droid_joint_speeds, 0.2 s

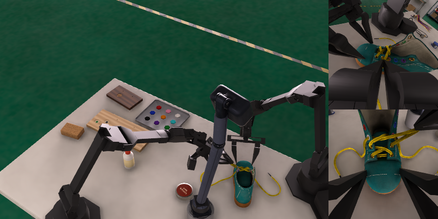R joints 38 14 124 39 77 36, 181 -220 47, -70 23 -68, 32 95 -1, 58. L joints 72 34 80 60 35 122, 151 -150 96, -29 -75 -60, -94 11 31, 0. Camera -901 239 1413, 72 -10 -68, -17 -99 -3

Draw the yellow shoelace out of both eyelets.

[0.00, 0.00, 0.00, 0.00, 0.00, 0.00, 0.15, -0.06, -0.10, 0.16, 0.11, 0.01, -0.14, 1.00]
